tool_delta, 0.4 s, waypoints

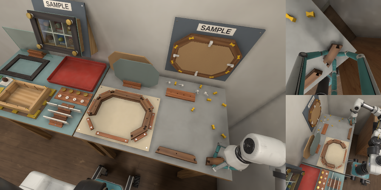R 351 714 90, 0 100 0, 2 0 -100, 28, tips 0 -25 199, 13 12 197, -13 12 197. Base. Camera 1583, 1 84 55, 100 -1 0

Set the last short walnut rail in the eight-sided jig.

R499500499500500500478t500526492i481482492m518482493 B500500500
